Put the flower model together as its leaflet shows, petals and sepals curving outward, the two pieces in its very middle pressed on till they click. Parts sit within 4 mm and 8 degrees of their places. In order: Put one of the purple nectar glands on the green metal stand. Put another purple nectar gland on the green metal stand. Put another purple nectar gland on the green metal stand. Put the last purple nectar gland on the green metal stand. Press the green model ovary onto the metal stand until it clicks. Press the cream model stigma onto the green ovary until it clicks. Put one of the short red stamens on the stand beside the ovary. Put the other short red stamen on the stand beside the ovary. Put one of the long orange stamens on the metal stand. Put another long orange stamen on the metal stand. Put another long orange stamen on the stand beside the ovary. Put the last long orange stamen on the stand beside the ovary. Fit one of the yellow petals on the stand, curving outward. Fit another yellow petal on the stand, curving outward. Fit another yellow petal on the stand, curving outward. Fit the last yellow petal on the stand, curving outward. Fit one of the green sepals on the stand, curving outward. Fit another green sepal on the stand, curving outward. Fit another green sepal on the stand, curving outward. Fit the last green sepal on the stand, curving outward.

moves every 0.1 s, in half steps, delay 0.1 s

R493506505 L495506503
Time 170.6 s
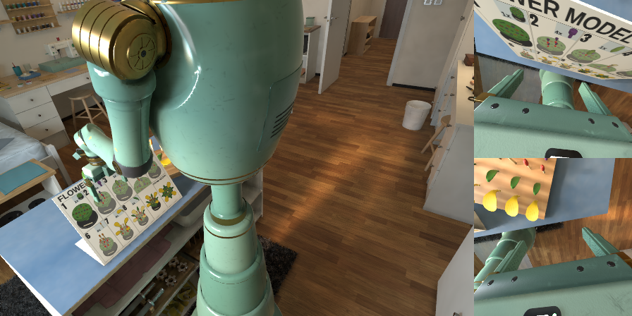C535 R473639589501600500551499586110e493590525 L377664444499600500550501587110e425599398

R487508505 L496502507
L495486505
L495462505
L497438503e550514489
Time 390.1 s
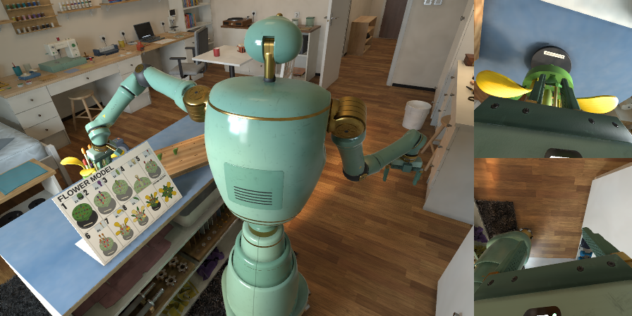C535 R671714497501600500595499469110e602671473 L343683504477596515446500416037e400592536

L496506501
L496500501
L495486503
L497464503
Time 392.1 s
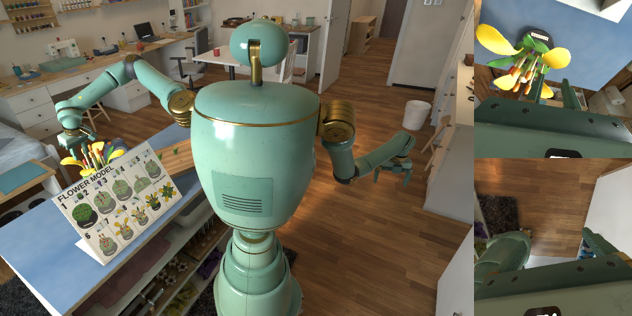C535 R657714494501600500596499473110e591671468 L330656488477596514449500414034e394581529

B480515509
B490510503
hold
L497502503
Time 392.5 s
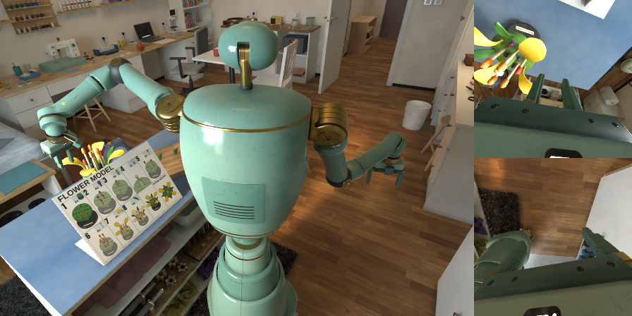C535 R650714493501600500597499476110e583671464 L323656478477596514452501413034e383581518

hold
hold
hold
hold
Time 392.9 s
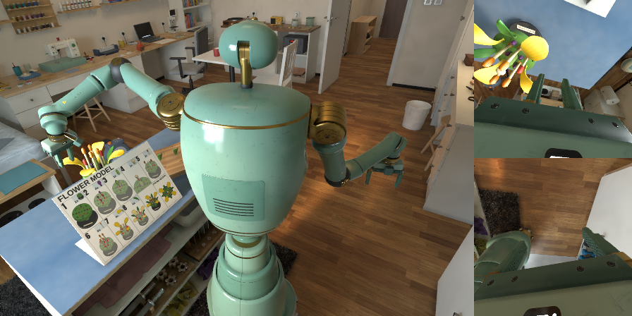C535 R650715493501600500597499476110e582672464 L322656479477596513451500413034e382581518

hold
hold
hold
hold
R498500502 L497488503500500500500
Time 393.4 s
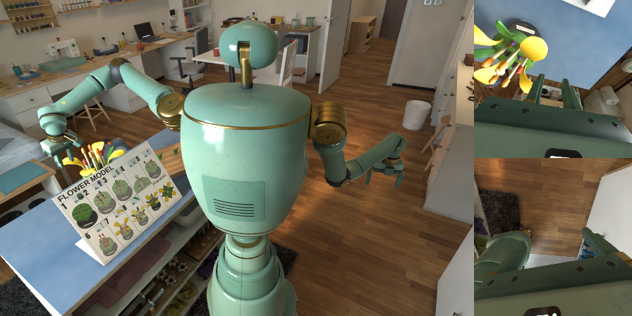C535 R650715493500600500597499476110e582672464 L322656479477596514451501413034e382581517

L500472508
L518462529500504500500
L539468552500508500504
L559492575500512500500
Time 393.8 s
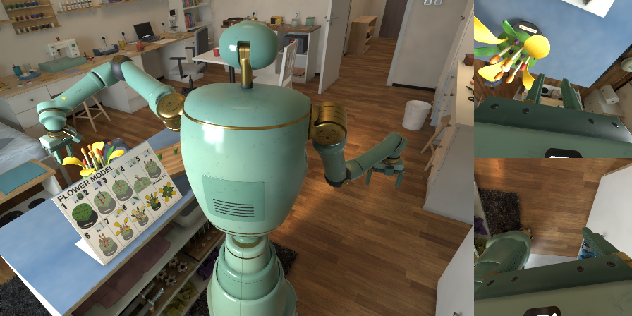C535 R650714493501600500597499476110e582672464 L324650481476596514451501413034e385578519

L570522590498512498500
L575540595498514498500
R496500501 L577544596498514498500
L577544594500514498500
